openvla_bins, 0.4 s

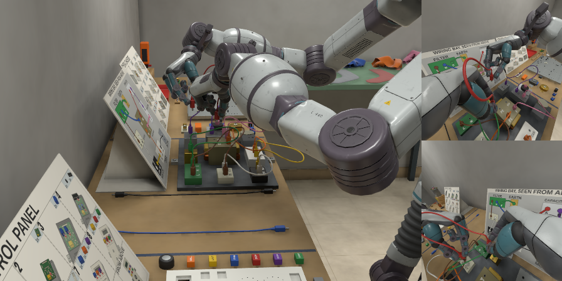R -61 -124 1457, 36 87 -34, -89 22 -40, 0, tips 22 44 153, 24 73 155, 9 55 83. L 15 -83 1393, 23 64 73, 90 14 -41, 0, tips 21 -43 153, 25 -69 155, 9 -55 79. Base. Camera 582, 0 -94 -34

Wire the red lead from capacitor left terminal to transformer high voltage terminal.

123 147 197 129 140 131 1 129 129 128 128 127 128 128 128 128 122 129 192 129 132 133 0 128 128 128 128 128 128 128 128 128 128 128 128
